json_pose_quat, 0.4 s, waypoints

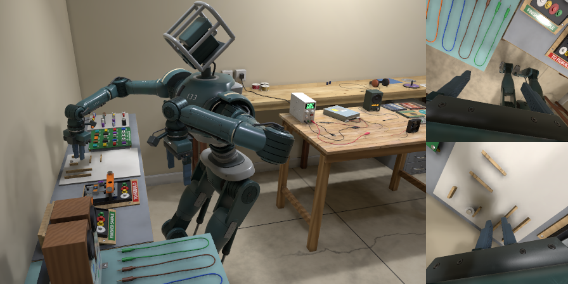R 500 -315 75, 5 -7 -100, -63 78 -8, 20. L 283 289 232, 0 0 -100, 0 -100 0, 110. Base. Camera 647 1144 755, -45 -79 -41, -87 49 0
{"right": {"position": [0.500, -0.315, 0.075], "rotation": [0.013, -0.333, 0.942, -0.041], "gripper": 0.020}, "left": {"position": [0.283, 0.289, 0.232], "rotation": [0.001, 1.000, 0.000, -0.002], "gripper": 0.110}, "base": [0.000, 0.000, 0.000]}

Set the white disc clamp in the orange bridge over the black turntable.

{"right": {"position": [0.526, -0.383, 0.060], "rotation": [0.033, -0.584, 0.810, -0.046]}, "left": {"position": [0.284, 0.289, 0.233]}}
